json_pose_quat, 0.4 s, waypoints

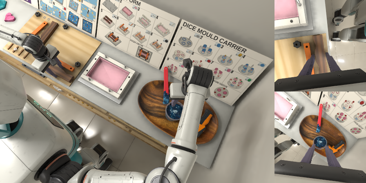R 515 -363 212, 0 0 -100, 63 -78 0, 45. L 303 253 32, 0 0 -100, -98 -19 0, 49. Base. Camera 238 -361 962, 25 21 -94, 64 -77 0
{"right": {"position": [0.515, -0.363, 0.212], "rotation": [0.002, 0.943, 0.332, -0.001], "gripper": 0.045}, "left": {"position": [0.303, 0.253, 0.032], "rotation": [0.002, -0.771, 0.637, 0.000], "gripper": 0.049}, "base": [0.000, 0.000, 0.000]}

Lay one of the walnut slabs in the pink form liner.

{"left": {"position": [0.303, 0.254, 0.032], "gripper": 0.031}}
